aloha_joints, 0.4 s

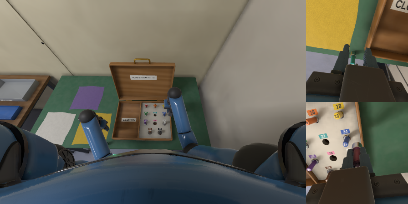R joints -14 5 106 -1 -112 15, 448 -123 132, 0 -1 -100, -1 -100 1, 16. L joints 27 -13 123 0 -110 -28, 315 336 117, 0 0 -100, -1 -100 0, 35. Torso joints 815. Base. Head 0 60. Camera 97 0 874, 50 0 -87, 0 -100 0
[0.478, -0.231, 2.149, 0.004, -1.920, -0.482, 0.37, -0.253, 0.095, 1.856, -0.013, -1.953, 0.255, 0.17, 0.815, 0.000, 0.000, 0.000, 0.000, 1.052]

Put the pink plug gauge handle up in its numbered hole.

[0.479, -0.232, 2.150, 0.005, -1.920, -0.482, 0.37, -0.495, 0.054, 1.899, -0.006, -1.957, 0.500, 0.00, 0.815, 0.000, 0.000, 0.000, 0.001, 1.051]
